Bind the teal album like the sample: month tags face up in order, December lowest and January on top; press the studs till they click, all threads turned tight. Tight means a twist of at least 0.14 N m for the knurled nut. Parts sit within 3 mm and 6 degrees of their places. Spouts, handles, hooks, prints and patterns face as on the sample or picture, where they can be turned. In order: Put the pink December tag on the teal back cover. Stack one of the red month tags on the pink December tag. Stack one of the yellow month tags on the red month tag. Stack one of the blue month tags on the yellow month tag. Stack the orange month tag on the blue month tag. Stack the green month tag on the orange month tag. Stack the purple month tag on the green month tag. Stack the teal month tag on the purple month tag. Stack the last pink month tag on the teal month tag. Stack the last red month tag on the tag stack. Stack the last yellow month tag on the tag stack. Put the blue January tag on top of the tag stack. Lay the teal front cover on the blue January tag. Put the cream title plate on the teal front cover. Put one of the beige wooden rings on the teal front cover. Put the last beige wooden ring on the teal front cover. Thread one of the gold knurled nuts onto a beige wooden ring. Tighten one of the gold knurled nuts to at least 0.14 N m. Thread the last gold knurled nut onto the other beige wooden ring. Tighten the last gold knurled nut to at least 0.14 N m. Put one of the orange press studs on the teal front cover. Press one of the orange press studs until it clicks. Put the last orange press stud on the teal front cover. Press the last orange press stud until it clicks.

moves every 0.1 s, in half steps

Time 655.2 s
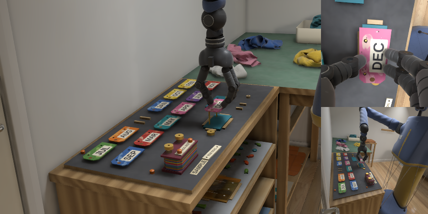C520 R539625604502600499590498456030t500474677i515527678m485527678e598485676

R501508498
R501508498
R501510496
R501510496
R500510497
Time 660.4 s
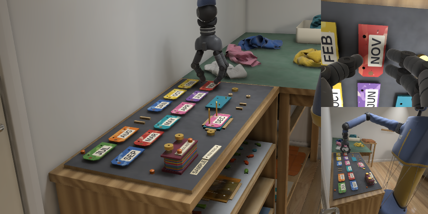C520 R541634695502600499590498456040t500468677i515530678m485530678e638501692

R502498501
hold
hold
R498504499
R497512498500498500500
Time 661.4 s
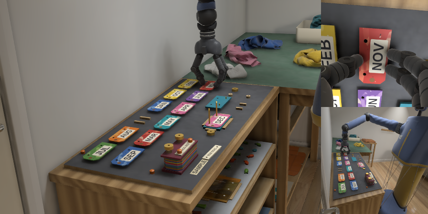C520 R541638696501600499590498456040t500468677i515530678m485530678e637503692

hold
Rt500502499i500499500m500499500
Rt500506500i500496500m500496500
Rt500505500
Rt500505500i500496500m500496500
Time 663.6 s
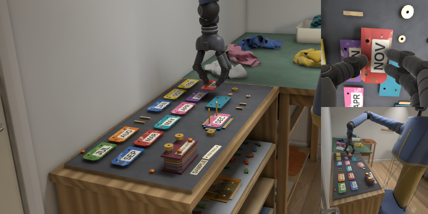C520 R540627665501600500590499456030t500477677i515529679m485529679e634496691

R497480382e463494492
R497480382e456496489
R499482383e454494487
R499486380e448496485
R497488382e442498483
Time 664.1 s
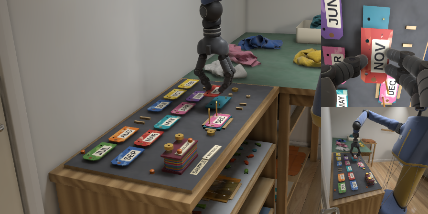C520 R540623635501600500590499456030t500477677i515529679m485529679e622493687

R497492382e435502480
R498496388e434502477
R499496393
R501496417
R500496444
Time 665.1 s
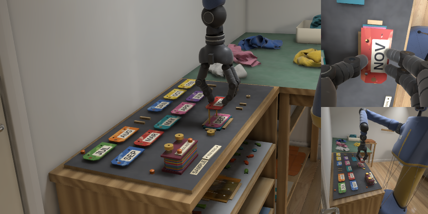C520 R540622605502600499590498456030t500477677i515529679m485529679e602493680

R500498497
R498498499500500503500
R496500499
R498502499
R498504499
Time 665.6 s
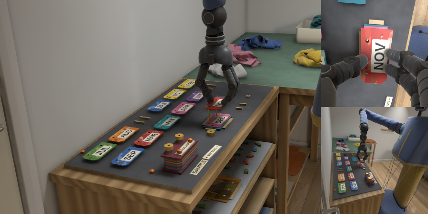C520 R539623605501600499590499456030t500477677i515529679m485529679e602494680

R500506497
R500508497
R501508496
R502508497
R501508498
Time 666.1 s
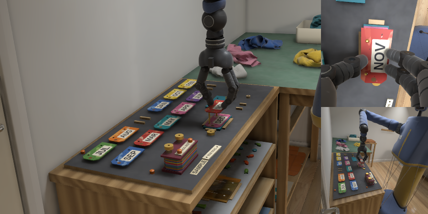C520 R539625605501600499590499456030t500477677i515529679m485529679e601496680

R500510497
R500508497
R500508497
R501508498
R502508497
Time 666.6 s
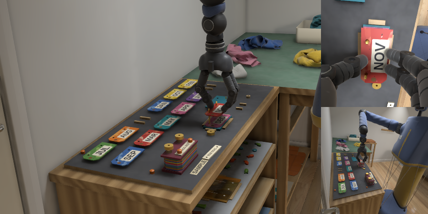C520 R539628605501600499590499456030t500477677i515529679m485529679e601498680

R501508496
R500508497
R500510497
R501508498
R501508498e497504498
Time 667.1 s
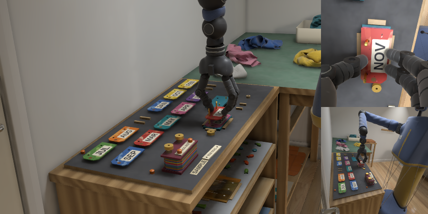C520 R539631605501600499590499456030t500477677i515529679m485529679e600500680

R500508497
R500508497
R500510497
R501508498
R500508497
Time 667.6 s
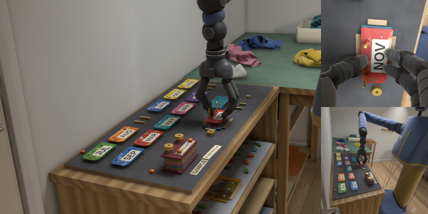C520 R539634605501600499590499456030t500477677i515529679m485529679e599501680

R500508497
R501510496
R502508497
R501506498
R500502497
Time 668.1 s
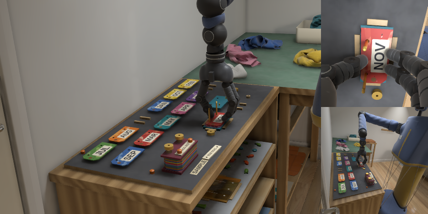C520 R539637605501600499590499456030t500477677i515529679m485529679e599503680

R500500497
hold
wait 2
R500496497t500510496i500491497m500491497
R500492497t500505497i500494498m500494498
R500482497t500496499i500498499m500498499
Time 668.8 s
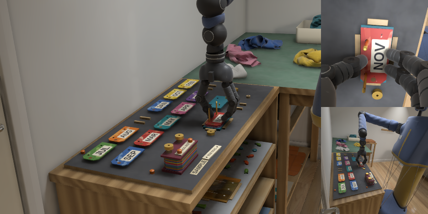C520 R539636605501600499590499456030t500476677i515529678m485529678e599503680

R502470497t500492500i500501500m500501500
R502450497t500492500
R500434500e517454498
R494434508t500498500
R487450520
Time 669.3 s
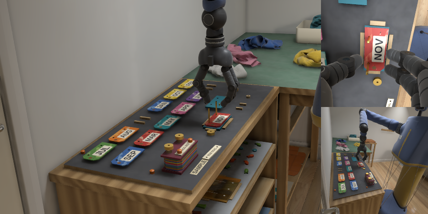C520 R538623606500600499590499456039t500468676i515530678m485530678e602494680

R477474546
R466490570
R460498585e529500512
R456500593
R456504593
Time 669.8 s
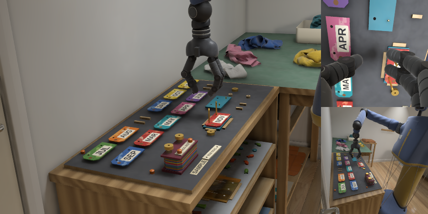C520 R530621624501600498590499456039t500468676i515530678m485530678e609492683

R456512593
R456518593503500500500e500514503
R455522591e494512501
R455524591e488516499
R458524591e486524499
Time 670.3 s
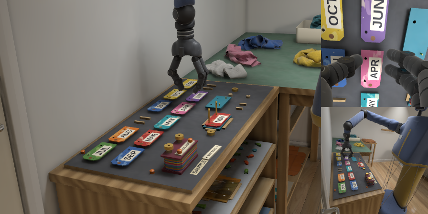C520 R517627652502600499590498456039t500468676i515530678m485530678e609495683

R458524591502502501500e484522498
R457524588
R459522582502500501500
R465518572
R477512550
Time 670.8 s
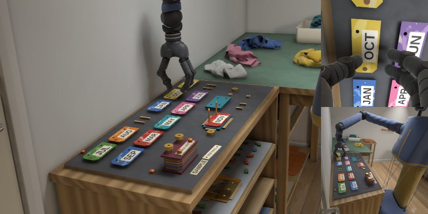C520 R507633672502600498590497456039t500468676i515530678m485530678e604501682

R487506530
R494500511
hold
hold
R500498497
hold
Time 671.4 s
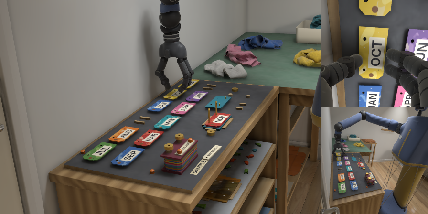C520 R505634676501600499590498456039t500468676i515530678m485530678e603502682

R498500499
R498506499
R498514499
R500516497
R500512497
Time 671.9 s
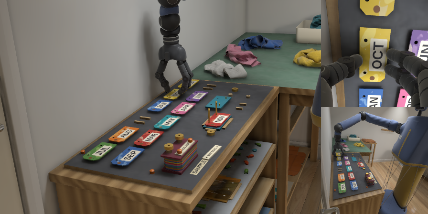C520 R505637677501600499590498456039t500468676i515530678m485530678e602504682

hold
hold
hold
hold
Rt500504500i500495500m500495500
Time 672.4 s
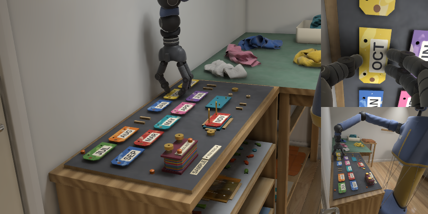C520 R505638677501600499590498456039t500468676i515530678m485530678e602504682

hold
Rt500504500i500495500m500495500
Rt500504500i500499500m500499500
Rt500504501
Rt500499501i500499500m500499500
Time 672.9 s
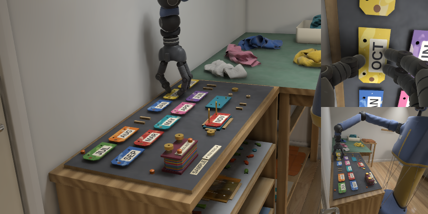C520 R505637677501600499590499456031t500473676i515526678m485526678e602504682

Rt500503499i500496499m500496499
Rt500507497i500492498m500492498
Rt500510496i500490497m500490497
hold
R501492498i500491497m500491497
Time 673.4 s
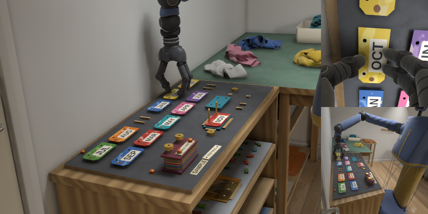C520 R505637677501600499590499456030t500473676i515525678m485525678e602504682

R500478497
R505466486
R516460467e510474500
R528464441e518476503
R539468416
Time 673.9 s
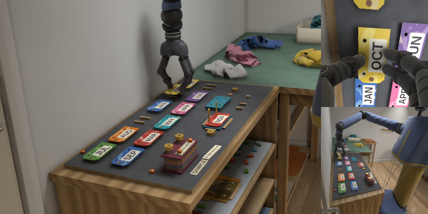C520 R508630671501600499590499456030t500473676i515525678m485525678e605498682

R548476401
R548476395
R549478394e507490500
R549478394e506486499
R550478392
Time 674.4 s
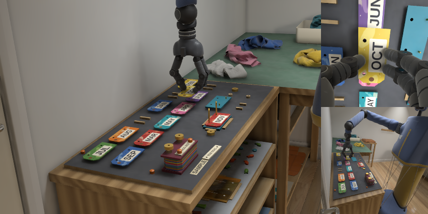C520 R520625644501600500590499456030t500473676i515525678m485525678e610495684

R550480392
R550484392
R549490391e480500493
R549494394e474496488
R546496401
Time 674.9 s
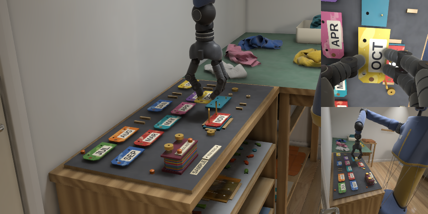C520 R534622617501600500590499456030t500473676i515525678m485525678e606493682

R537496420
R525496444
R514498468
R507498485
hold
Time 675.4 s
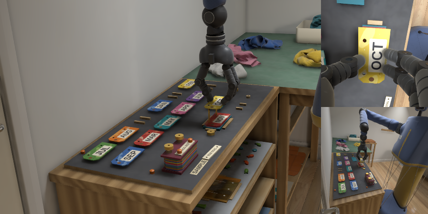C520 R540622605501600499590499456030t500473676i515525678m485525678e602493680

R500498497
hold
hold
hold
R502502497502502501500
R504506495
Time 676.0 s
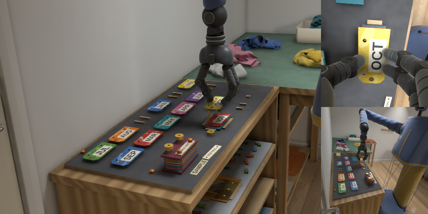C520 R540623604501600499589499455030t500473676i515525678m485525678e602494680

R502510497
R500510497
R500510497
R501508496
R501508496
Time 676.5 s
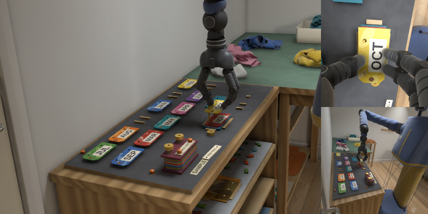C520 R540626604501600499589499455030t500473676i515525678m485525678e601496680

R500508497
R501510498
R501510498
R501510498
R500508497
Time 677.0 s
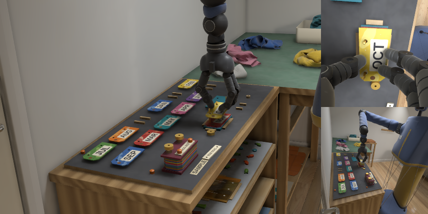C520 R540629604501600499589499455025t500474676i515527678m485517675e600498680

R501508496
R501508496
R501510498
R501510498e504506505
R500508497e504506505
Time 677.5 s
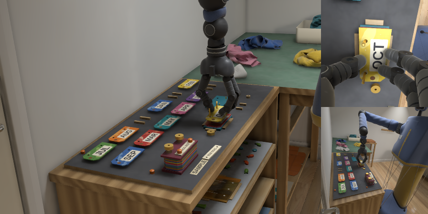C520 R540632604501600499589499455025t500474676i515527678m485517675e600500680

R501508496e502508504
R501510496e504512505
R501510498e502510501
R501510498e502510501
R500508497e504510505
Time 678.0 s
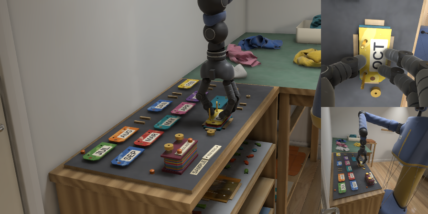C520 R540635604501600500589499455025t500474676i515527678m485517675e599502680

R501508496e502510504
R501510496
hold
hold
R501496498
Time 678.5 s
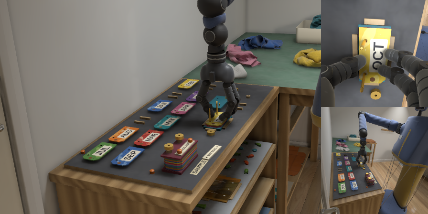C520 R540636604501600500589499455025t500474676i515527678m485517675e598503680

R501492498t500505498i500493498m500503501
R500484497t500499500i500499499m500509502
R500470497t500495501i500503500m500512503
R500448497t500494501i500504500m500510502
R498432496
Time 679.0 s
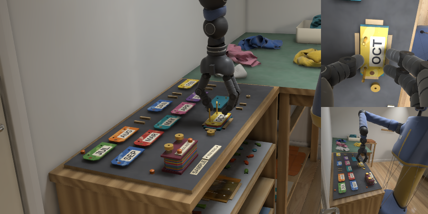C520 R540629604501600500589499455037t500469677i515529678m485528678e600500680

R489436489t500498500i500502500e505456494
R475454476500500500500e484466485
R452474461
R433488446
R420496433
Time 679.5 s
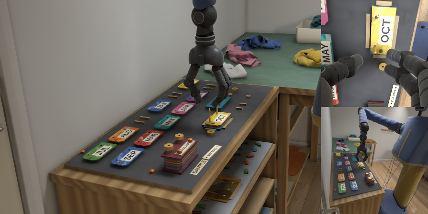C520 R529620596501600499589499455039t500468677i515530678m485529678e591492674

R417496431e411502445
R415494430e415500443
R415492430e420504441
R416496428e424510441
R417496431e426508435
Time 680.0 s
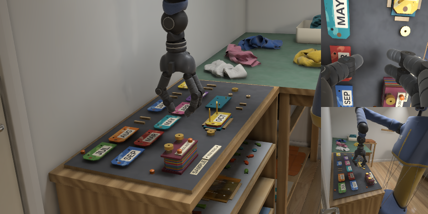C520 R507620578501600500589498455039t500468676i515530678m485529678e568493658

R415496430500500500500e429508435
R415498430e430512431
R417508431e432518430
R420522433e435528430
R423536436e438536430
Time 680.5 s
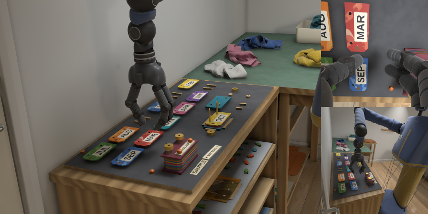C520 R484623561502600500589498455039t500468676i515530678m485529678e549496639

R426546438
R434548444
R442542450
R460530464
R475518476
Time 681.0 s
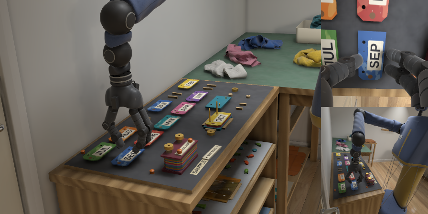C520 R470633549502600500589498455039t500468676i515530678m485529678e537506622

R489506489
hold
hold
hold
R501498498500498500500
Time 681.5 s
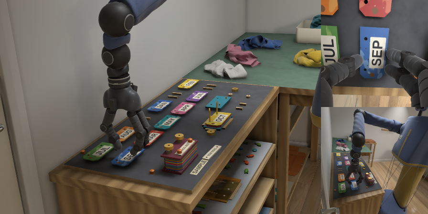C520 R469634548501600500589498455039t500468676i515530678m485529678e536507621

R501500498
R500506500
R500514500
R500518500
R501518498
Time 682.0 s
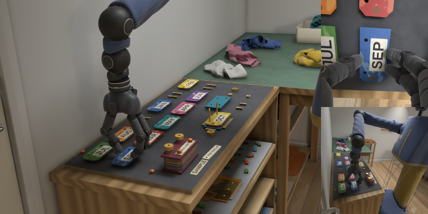C520 R468637548502600500590498456039t500468676i515530678m485529678e535508621

R501510498
hold
hold
hold
Rt500505500i500495500m500494500
hold
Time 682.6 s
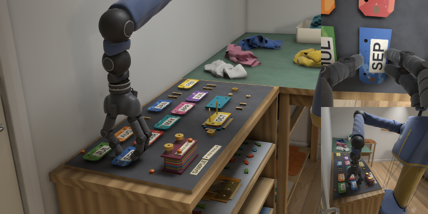C520 R468638548502600500590498456036t500470677i515528678m485528679e535509621

Ri500495500
Rt500505500i500495500m500494499
Rt500505500i500500499m500499499
Rt500501499i500498499m500497499
Rt500505498i500495498m500494498
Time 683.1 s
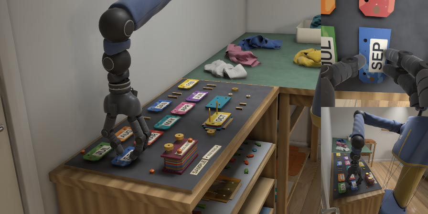C520 R468638548501600500590499456031t500473676i515526678m485526678e535509621

Rt500509497i500491498m500490498
R501494498t500510497i500490498m500490497
R501480498
R510464507
R527454521i500491497
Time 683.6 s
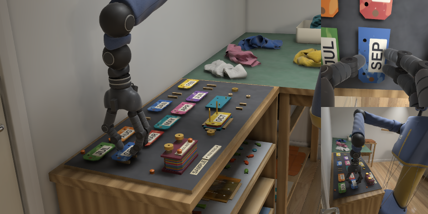C520 R470633550501600500590499456030t500473676i515525678m485525678e536507622

R550450536e537462554
R569450551e549460568
R581454562e559464578
R587460567e567472584
R589472568e569476581
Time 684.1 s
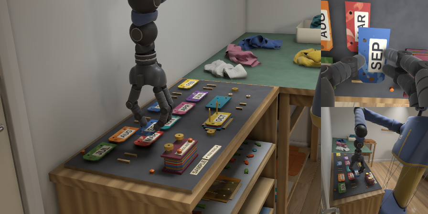C520 R489622564501600500590499456030t500473676i515525678m485525678e550497640

R590484570e573484582
R592494571e574492577
R592500571e577496574
R592502571e581498572
R590500570e583500569
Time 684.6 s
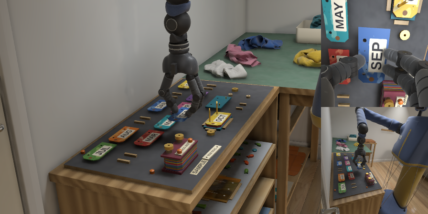C520 R513621583501600499590499456030t500473676i515525678m485525678e570494660

R590500570e589500568
R590500570e592498564
R590500567e595502560
R584500562e591500552
R567502551
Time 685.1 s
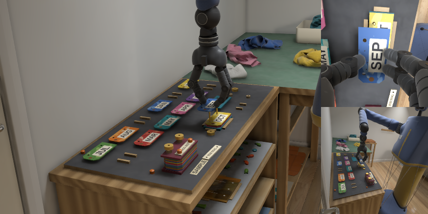C520 R536622601501600499590499456030t500473676i515525678m485525678e594493676

R543500533
R523498515
R509498505
hold
hold
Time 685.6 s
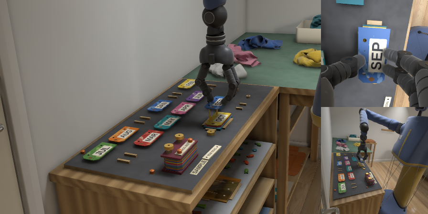C520 R540622605502600499590498456030t500473676i515525678m485525678e602493680

hold
R501498496
R502498494502500501500
R502500494
R502502497
R501506498
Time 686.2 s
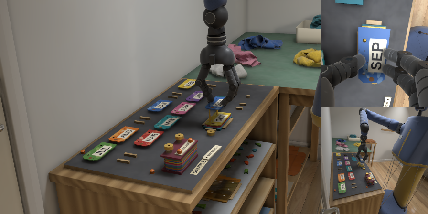C520 R540623604501600500590499456030t500473676i515525678m485525678e601493680

R501508498
R501510496
R501510496
R500510497
R500508497
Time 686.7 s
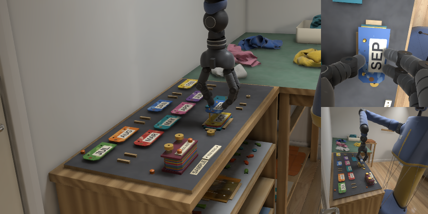C520 R540626604501600500590499456030t500473676i515525678m485525678e601496680

R500508497
R500510497
R500510497
R501510498
R501508498
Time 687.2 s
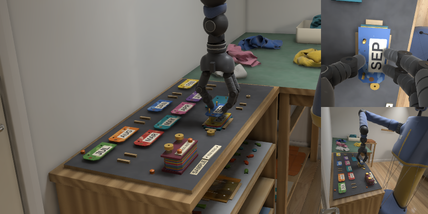C520 R540629604501600500590499456030t500473676i515525678m485525678e600498680

R502510497
R501510496
R500510497
R500508497
R501508498
